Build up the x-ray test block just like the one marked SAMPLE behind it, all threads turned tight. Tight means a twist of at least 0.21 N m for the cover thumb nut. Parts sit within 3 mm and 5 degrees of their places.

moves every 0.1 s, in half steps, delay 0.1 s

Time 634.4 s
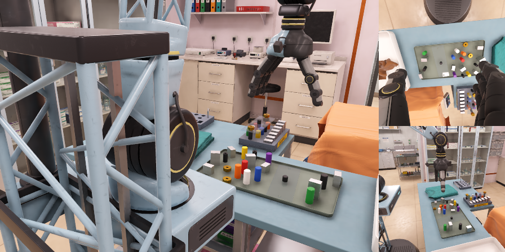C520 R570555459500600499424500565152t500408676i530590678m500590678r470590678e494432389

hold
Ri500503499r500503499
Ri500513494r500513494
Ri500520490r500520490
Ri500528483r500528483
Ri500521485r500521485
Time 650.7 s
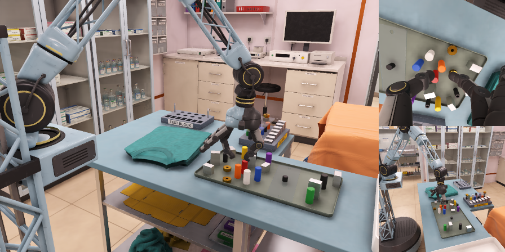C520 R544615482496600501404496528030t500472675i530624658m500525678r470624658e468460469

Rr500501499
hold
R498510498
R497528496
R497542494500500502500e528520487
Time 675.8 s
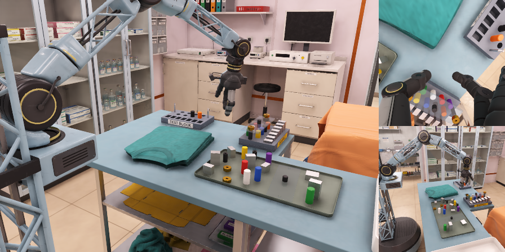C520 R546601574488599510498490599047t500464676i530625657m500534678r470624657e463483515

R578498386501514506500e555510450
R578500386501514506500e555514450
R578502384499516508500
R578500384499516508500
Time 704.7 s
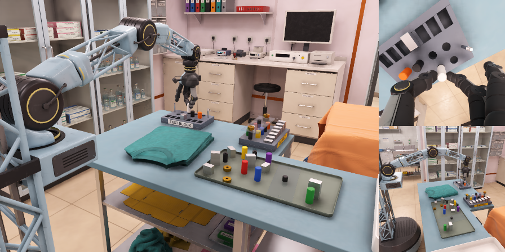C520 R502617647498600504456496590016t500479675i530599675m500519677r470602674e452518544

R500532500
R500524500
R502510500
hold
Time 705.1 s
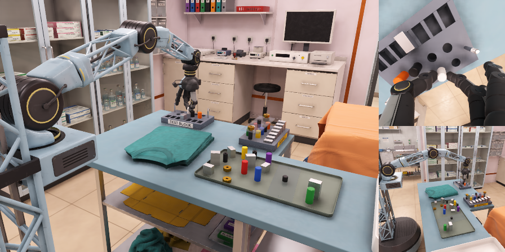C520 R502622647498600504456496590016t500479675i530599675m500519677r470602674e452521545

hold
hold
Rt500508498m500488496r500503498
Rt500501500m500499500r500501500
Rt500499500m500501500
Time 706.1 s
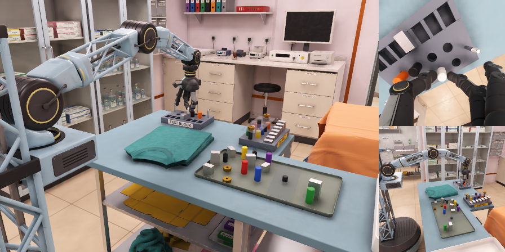C520 R502622647498600504456496590020t500477676i530599675m500521678r470602674e453521545

Rt500497500i500504498r500501500
Ri500511493r500512492
R500486500i500514491m500501500r500514490
R500458500i500515488r500510493
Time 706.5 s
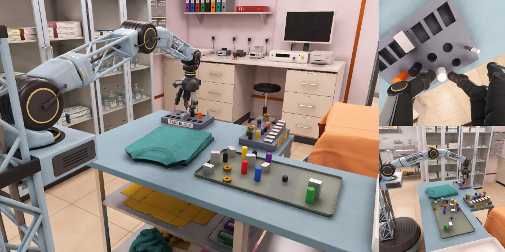C520 R502622647498600504456496590026t500474676i530606671m500524678r470606672e453521545

R506434485t500499500i500511492m500502500r500511491
R518424452500502500500i500508493r500509492
R535436415r500508493
R548460387500504500500t500499500r500505496
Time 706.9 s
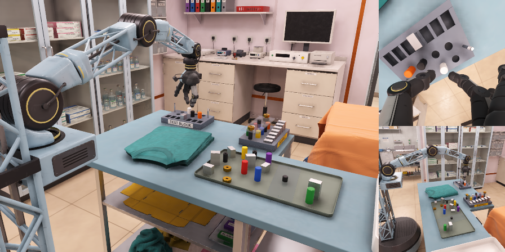C520 R503612644499600504457496590029t500473676i530622659m500525678r470618663e453512541

R554486371r500505496
R555500365498504502500i500501499r500504496
R555500365498504502500
R555500367498504500500r500503497
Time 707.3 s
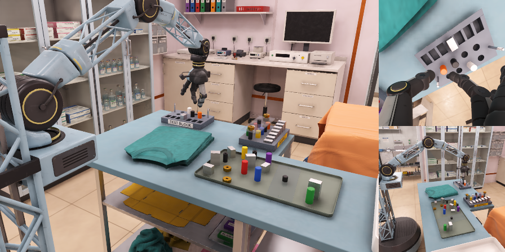C520 R514606619499600505459495591030t500472676i530624657m500526678r470623659e457491526

R555500367498504500500
R555500367498504500500
R557500367498504500500
R557500367498504500500r500504496e516462437
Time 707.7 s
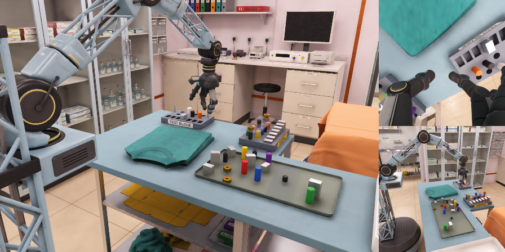C520 R525607592498600504461495592030t500472676i530624657m500526678r470622659e462479511

R557500367498504500500
R557498367500504500500
R555498367500504500500r500503497
R557498367498504500500
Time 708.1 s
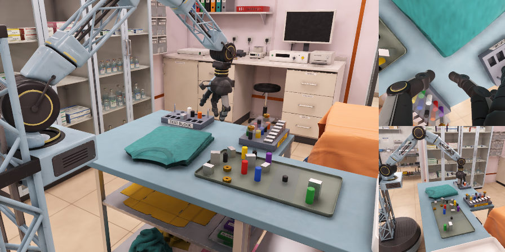C520 R536607565498600504464495593030t500472676i530624657m500526678r470622659e466472497

R555502369498504500500r500503497
R555502369498504500500r500503497
R552508374498504500500
R548520387500504500500
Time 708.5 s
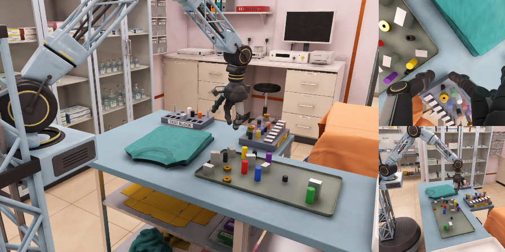C520 R549607535498600504467495594030t500472676i530624657m500526678r470621660e472467480

R537534415500504500500r500503497
R524540447
R511534478
R501520494r500503497
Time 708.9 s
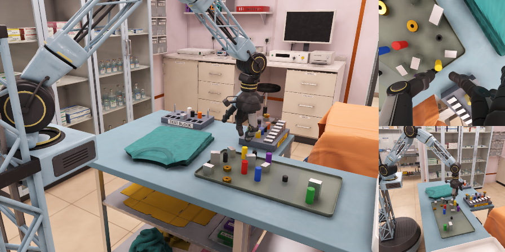C520 R555612520498600505469495595030t500472676i530624657m500526678r470620661e476469475

R500506498
Rr500503497
Rr500503497
R500502500r500506494
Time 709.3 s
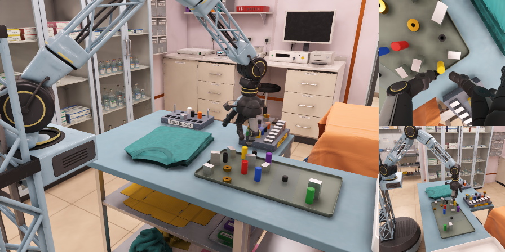C520 R555615519498600504469495595030t500472676i530624657m500526678r470618663e477470475

R500516500498502500500
R502536502498504500500
R502546502498504500500
R502540500t500501500m500499500
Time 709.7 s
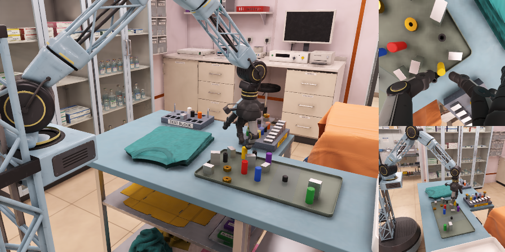C520 R556620519498600503470496595030t500472676i530624657m500526678r470619662e479472477

R500522500t500505500m500495500
R500512500
Rt500505500m500495500
Rt500505500m500495500
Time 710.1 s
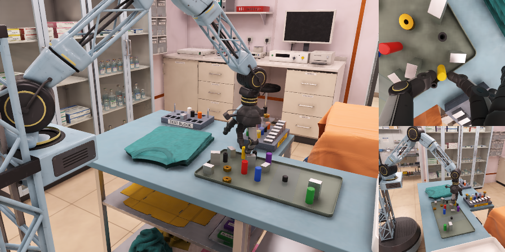C520 R556624519498600503471497596022t500476676i530624657m500522678r470619662e481475478

Rt500505500m500495500
Rt500502499m500496499
Rt500507497i500496504m500488495r500503497
R498488500t500512495i500493506m500480491r500499501
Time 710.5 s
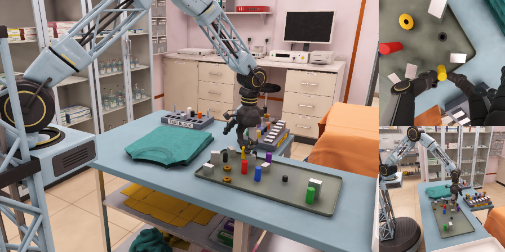C520 R556624519498600503471497596018t500478676i530624657m500520679r470619662e481475478

R496464503500502500500t500513495i500493506m500479491r500495504
R490436516500504500500t500514494i500492506m500479491r500494504
R476418540500508500500t500514495i500492506r500494504
R459424572500508500500i500492506r500494504
